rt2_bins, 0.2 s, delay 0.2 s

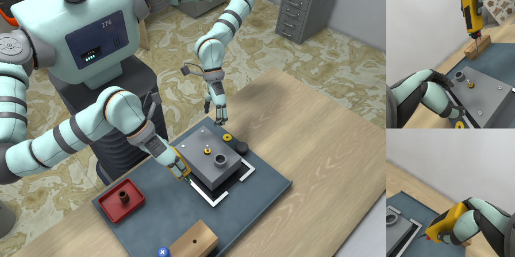R 545 -79 273, 0 26 -96, 100 -8 -2, 36, tips 13 14 104, 17 63 105, 3 63 105. L 446 141 185, -4 -23 -97, -98 20 -1, 48, tips 13 -8 104, 18 -69 105, 4 -69 105. Base. Camera 864 -262 877, -49 37 -79, 66 75 -5

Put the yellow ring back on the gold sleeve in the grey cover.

0 158 115 130 113 126 133 190 128 128 128 128 128 128 128 128 128 131 145 104 144 125 121 116 128 128 128 128 127 128 128 128 128 128 128 128
